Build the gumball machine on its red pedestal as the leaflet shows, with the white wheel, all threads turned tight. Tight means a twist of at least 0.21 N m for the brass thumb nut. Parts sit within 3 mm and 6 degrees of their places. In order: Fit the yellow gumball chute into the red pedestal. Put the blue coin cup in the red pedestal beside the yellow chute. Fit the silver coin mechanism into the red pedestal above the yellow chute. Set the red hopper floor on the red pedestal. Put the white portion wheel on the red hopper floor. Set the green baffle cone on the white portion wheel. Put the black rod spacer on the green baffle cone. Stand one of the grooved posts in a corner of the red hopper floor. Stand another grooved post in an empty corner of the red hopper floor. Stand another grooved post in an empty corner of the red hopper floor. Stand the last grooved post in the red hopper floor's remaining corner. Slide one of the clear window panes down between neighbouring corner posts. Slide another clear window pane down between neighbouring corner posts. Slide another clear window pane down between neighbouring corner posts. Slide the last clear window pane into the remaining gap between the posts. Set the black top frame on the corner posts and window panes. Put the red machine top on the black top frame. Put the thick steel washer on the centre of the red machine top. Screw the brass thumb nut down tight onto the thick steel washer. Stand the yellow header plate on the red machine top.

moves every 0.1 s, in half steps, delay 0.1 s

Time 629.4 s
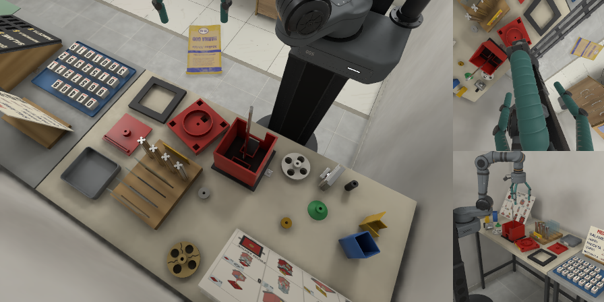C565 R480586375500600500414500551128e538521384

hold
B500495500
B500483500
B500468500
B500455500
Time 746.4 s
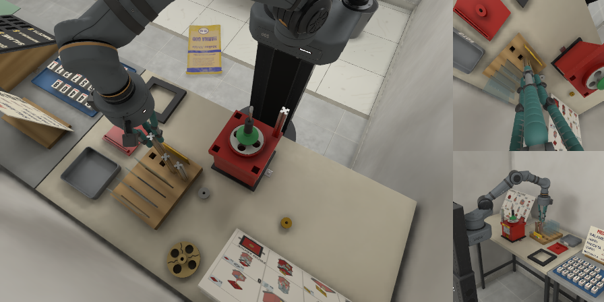C565 R450635326507600501557495582020e496545356

R585442539502496484500
R590452540504496485500
R592460541505496483500
R594466541505496483500
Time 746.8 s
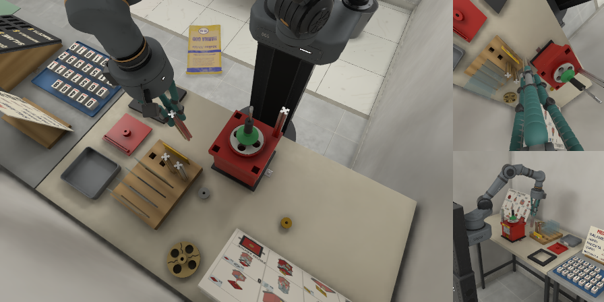C565 R469622334517599503554488584020e508535362

R596472544505496483500
R590480542504498485500
R583488536504498485500
R561502528503496488500
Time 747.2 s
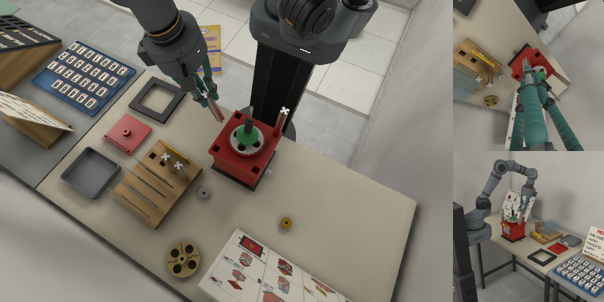C565 R489616343527596505550481584020e519528368

R537512517502498492500
R517510507502500494500e505510495
R506504502e502508494
hold
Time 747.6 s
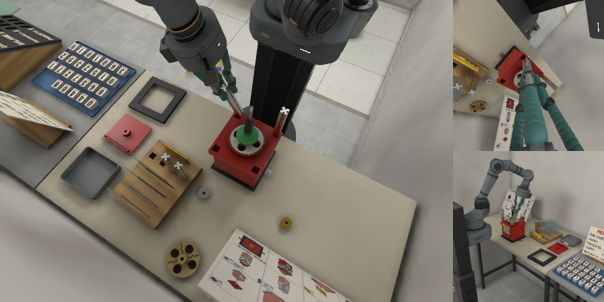C565 R496618346532594507548477585020e521529368

hold
hold
hold
R500500500
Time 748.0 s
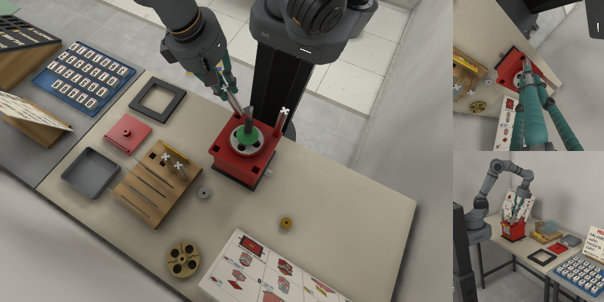C565 R496618346532594507548477585020e521529368

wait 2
R499510502
R499518502
R500516500
R498510499
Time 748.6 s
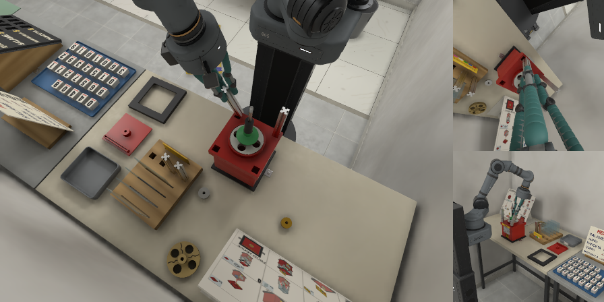C565 R496621346533594507548477585020e521529368

R494506498
R490504497499502502500
R490502497
R492498498498500506500
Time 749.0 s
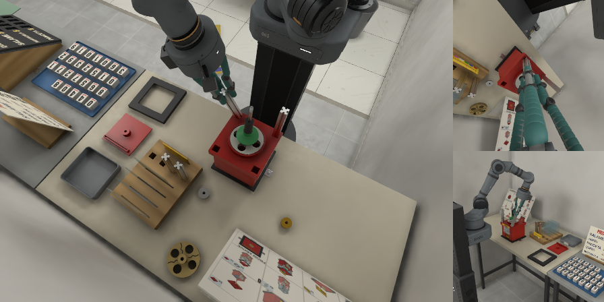C565 R495622346532594507549477584020e519530367

R504498501496500513500
R515498504494500521500
R524496505495500526500
R524498505495500524500
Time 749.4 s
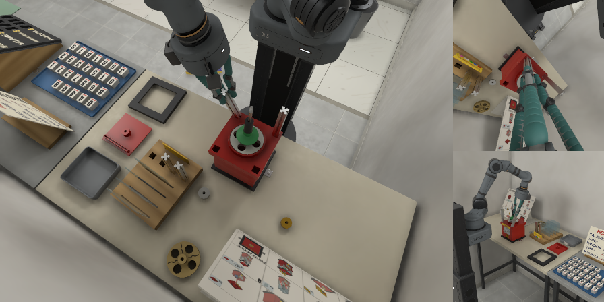C565 R498622347519598504552487585021e531526371

R522500504495500519500
R520502504496500515500
R518502503496500513500
R516504502499500510500
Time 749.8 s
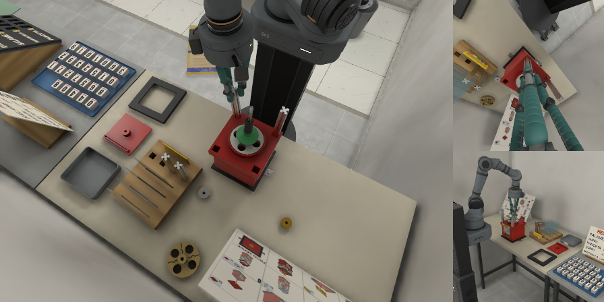C565 R501622348507600500553496585021e544523377

R510502503498498506500
hold
R500500500501500498500
hold
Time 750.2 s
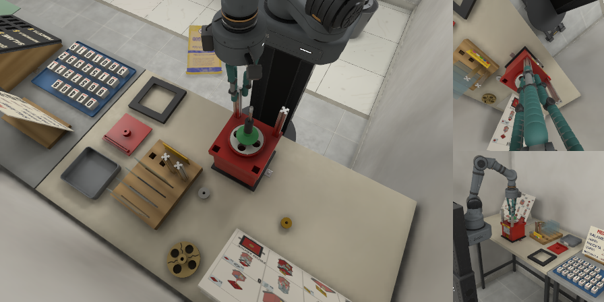C565 R503622348502600499552499585021e546523378

R501500498501500498500
R502500501
hold
R506504502499500502500
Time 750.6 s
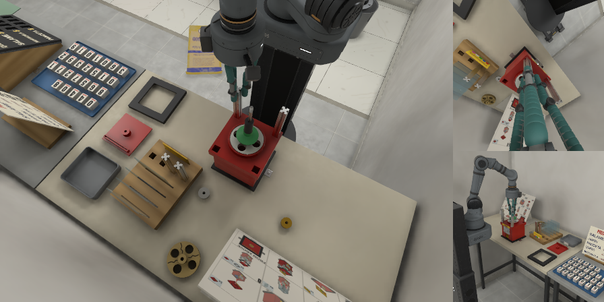C565 R503622348503600500552499585021e546523378

R510508501499500504500
R510508501
R506506502
R500504500
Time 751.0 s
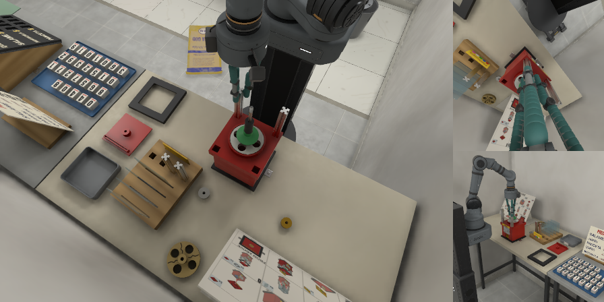C565 R505624348500600499553501585021e548523379

R500502500
R500502500500500500500
hold
R500502500500500500511
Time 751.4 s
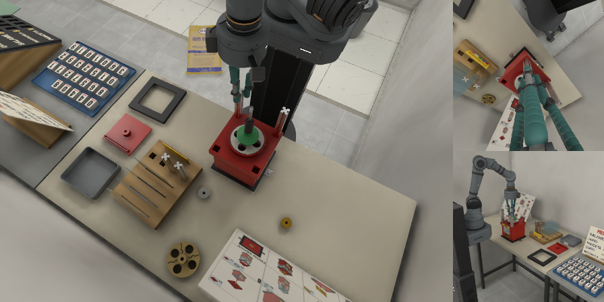C565 R505624348500600499553501585021e548523378

hold
hold
hold
R500496500
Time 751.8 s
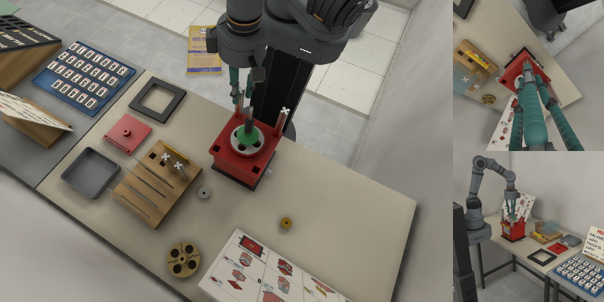C565 R505624348500600499553500585032e548523378

R500478500
R498460499
R488452492
R472456482500502500503
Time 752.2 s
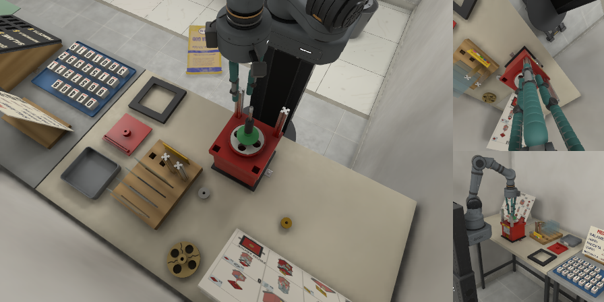C565 R504618348500600499552501585032e549522380

R445474466
R424494453
R413510446500502500500
R411516446500504500500
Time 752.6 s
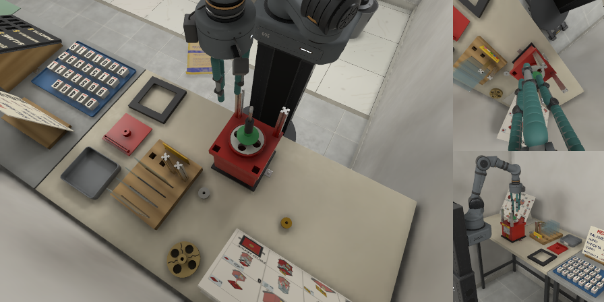C565 R491613340500600500553500585035e536525371

R415520449
R417526449498504501500
R417534447
R419540448498502501500
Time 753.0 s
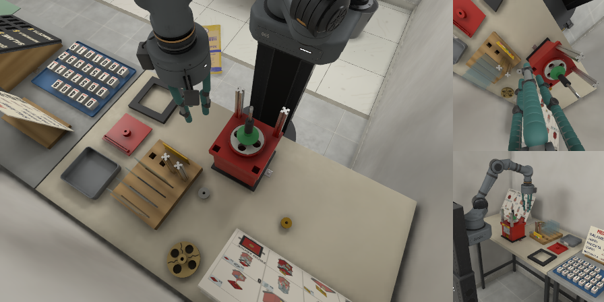C565 R473618329501600500556499583035e517533361

R424550452499502502500
R431560458499504502500
R449568469
R466572480497502503500
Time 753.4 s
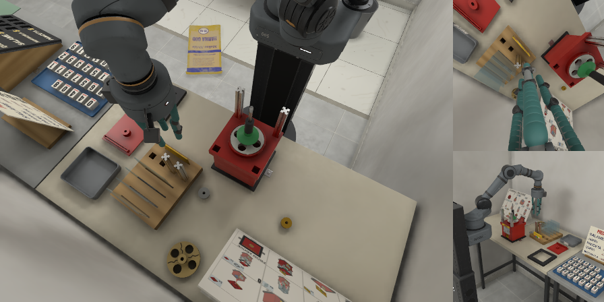C565 R457630319501600501558498582035e502545352

R484560489
R495542495
R498522499
hold
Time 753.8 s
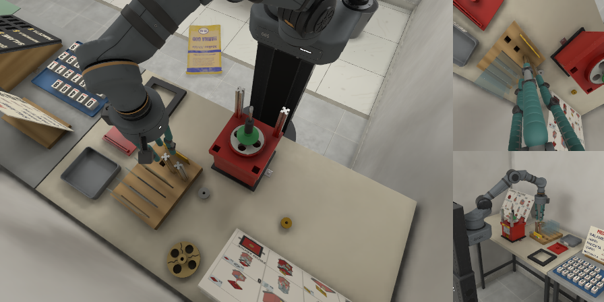C565 R454642317500600500558499581035e499549350

hold
hold
hold
hold
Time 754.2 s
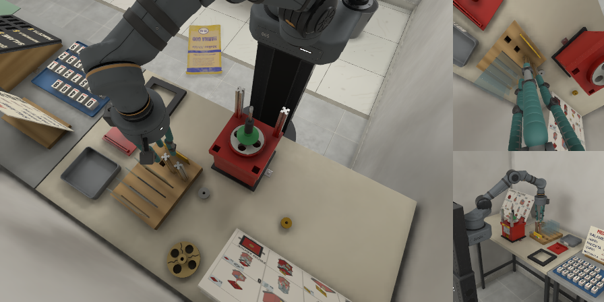C565 R454642317500600500558500582035e499549350

hold
R500516500
R500532500e499520496
R500544500
R500546500498502499500
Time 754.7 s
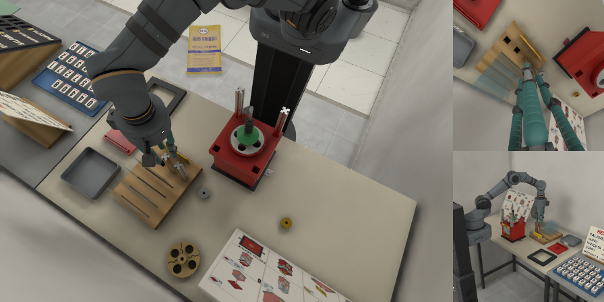C565 R454648317500600500558500582035e499553349

R500538500
R500528500500500500500
R500514500
hold
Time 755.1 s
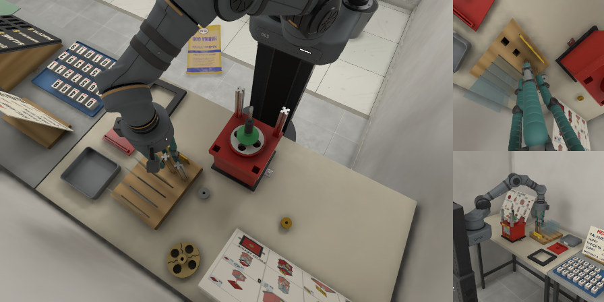C565 R454655317500600500559500581035e498556348

hold
R500500500500500500465
R500500500
hold
hold
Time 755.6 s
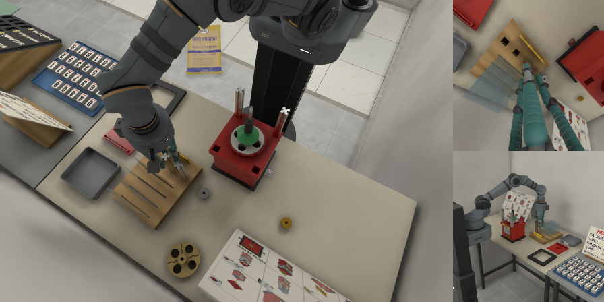C565 R454655317500600500559500581025e498556348

hold
hold
hold
hold
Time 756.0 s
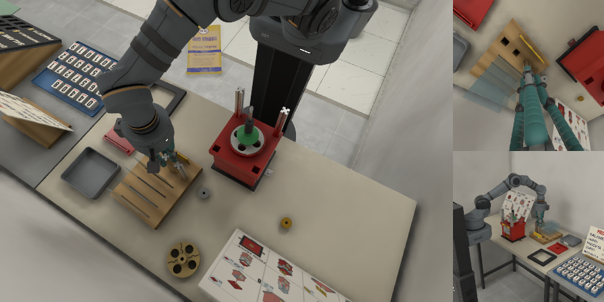C565 R454655317500600500559500581021e498556348

hold
hold
R500476500
R500452500
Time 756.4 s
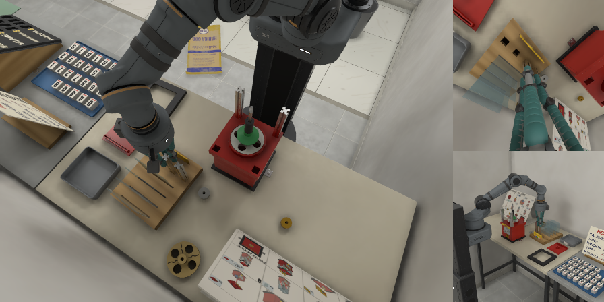C565 R454654317501600500559500581020e498555348

R503434503
R507420504
R518410509
R529406515
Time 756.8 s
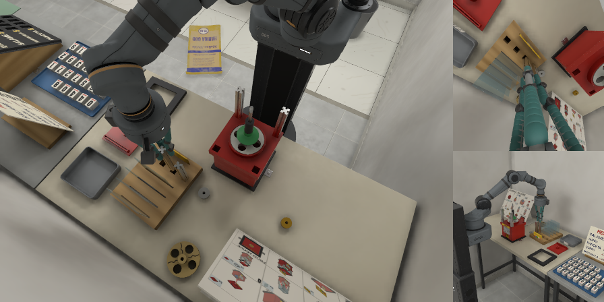C565 R455638317500600499558500581020e502546352

R548410520502498492500
R565420520504498485500
R581436517505498483500
R593452510505496483500
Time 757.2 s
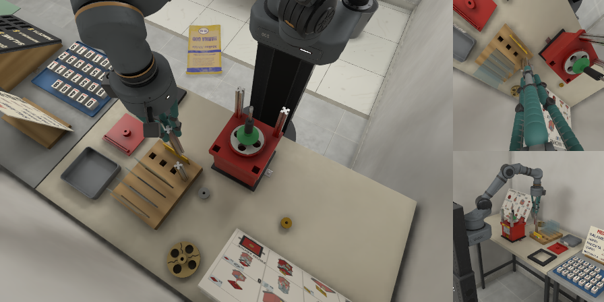C565 R466619321506600500558496582020e510536357

R604468494505496481500
R605482480505496481500
R600496464505496483500
R591506449503496482500
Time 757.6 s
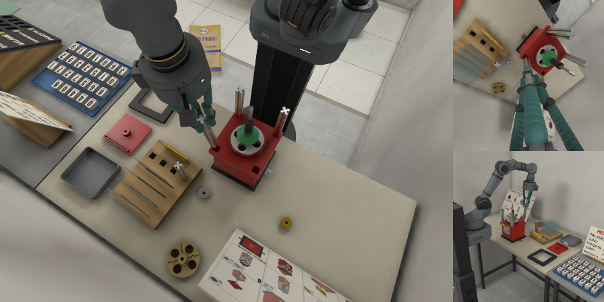C565 R488612319518598504554487583020e518533356

R580514439503496482500
R563520441502498484500
R540524453501498490500
R523522471500500492500
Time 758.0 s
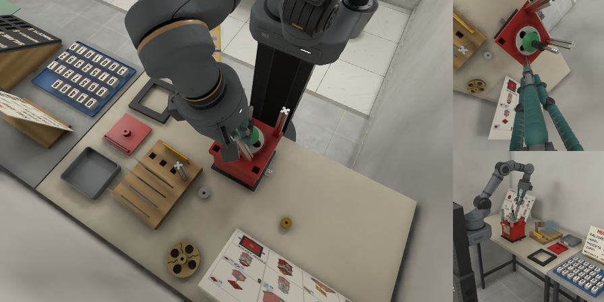C565 R504616306530595507550478584020e519539347

R510512486499500496500
hold
hold
hold
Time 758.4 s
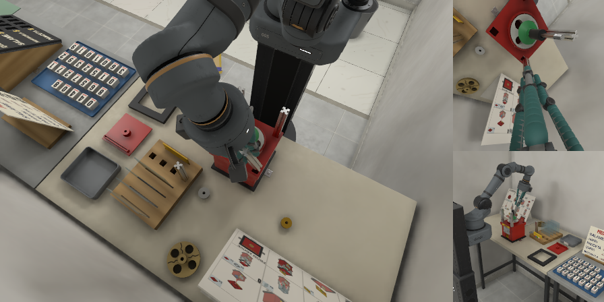C565 R506618304532594507549477584020e518540345

hold
hold
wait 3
R502510501498500499500
R502518499
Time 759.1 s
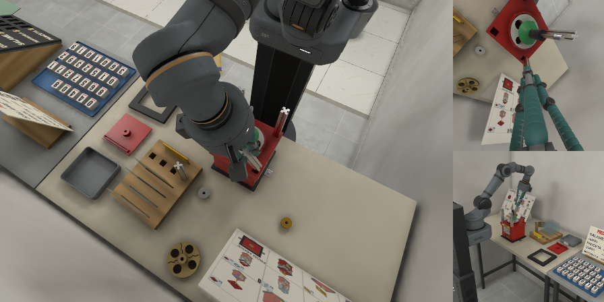C565 R506619304532595507549477584020e518540345

R502516499e507510496
R501510498
R496506499
R488504499
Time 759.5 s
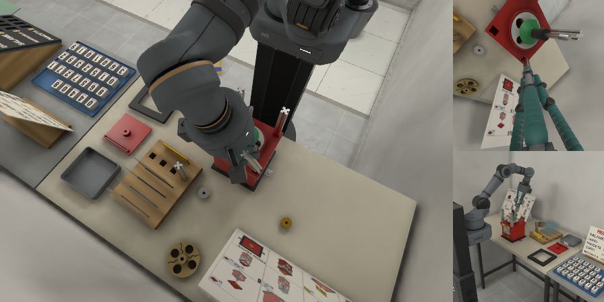C565 R507622303532594506549478584020e519542344

R488502499499502502500
R492500498498502506500
R506498500496500513500
R515496504494500521500
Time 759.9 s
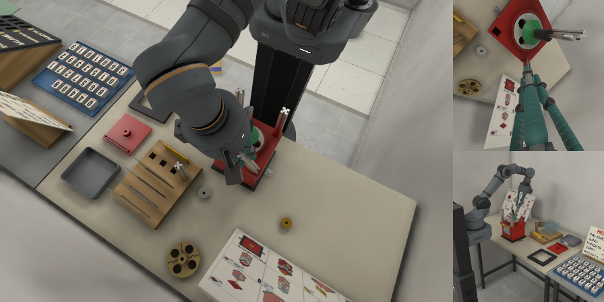C565 R505622303529596505550480584021e521541345

R522496504493500525500
R524498505495500524500
R522500504496498520500
R520502504497500518500
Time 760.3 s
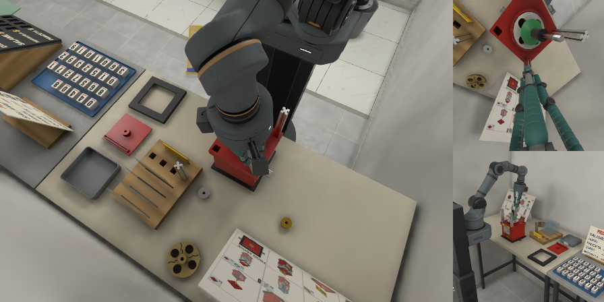C565 R510622304513599501553492585021e535535351

R517504505496500515500
R515502504497500512500
R510502503
hold
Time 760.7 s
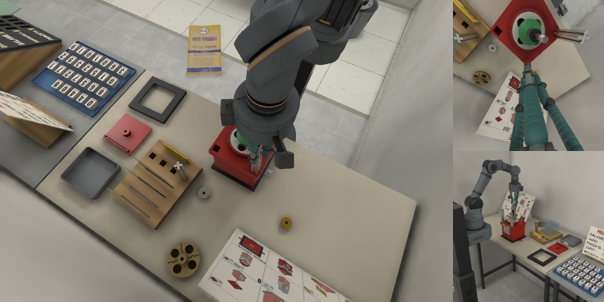C565 R514622305502600499553500585021e542533355

hold
hold
hold
hold
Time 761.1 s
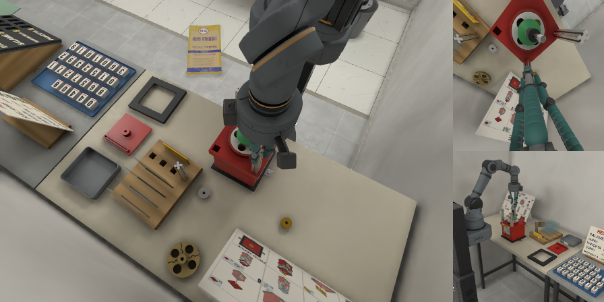C565 R513622305503600499553499585021e542533354

R502498499
hold
R502500501
hold
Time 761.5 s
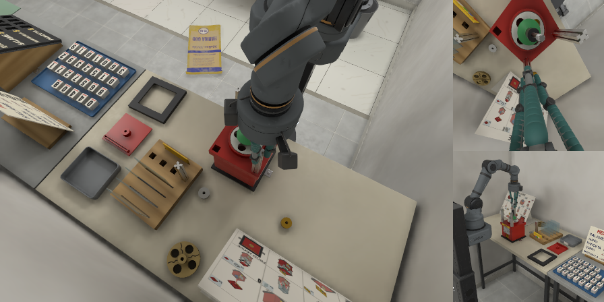C565 R514622305503600499553499585021e542533354

hold
hold
R506504500499500502500
R510508501499500504500
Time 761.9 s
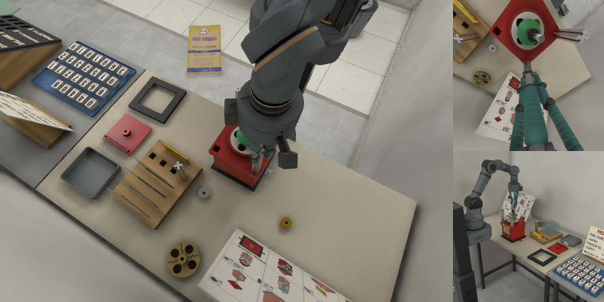C565 R514623305503600499553500585021e543533355

R508508502
R506506502
hold
hold
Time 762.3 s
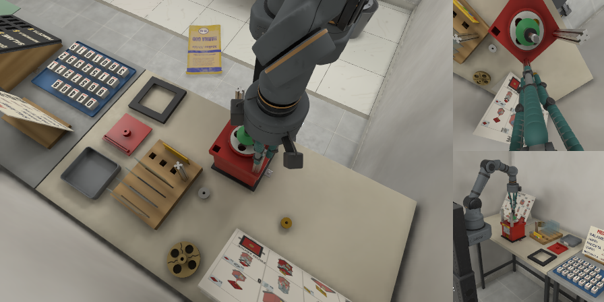C565 R515624306500600498553501585020e544533355

R502502499500500500511
hold
R500502500
hold
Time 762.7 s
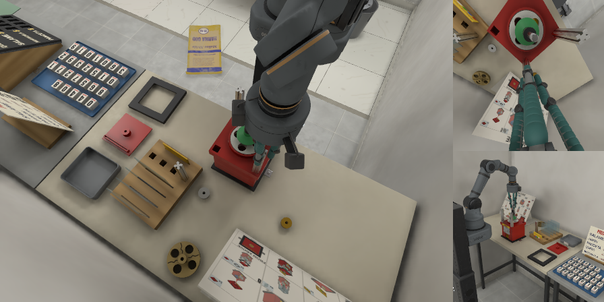C565 R516624305500600499553501585032e545533355

R496496501
R498476501
R498456499
R483450501
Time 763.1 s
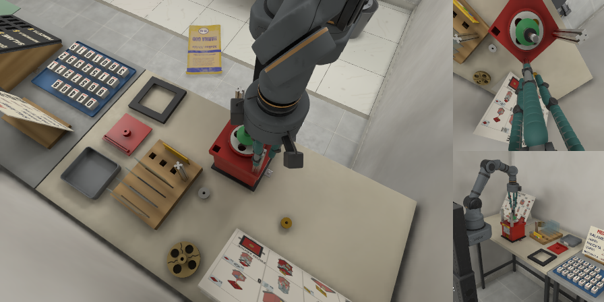C565 R515621305500600498553501585032e545531356

R462458504500500500503
R427480506501502498500
R404500508502504499500
R394516507
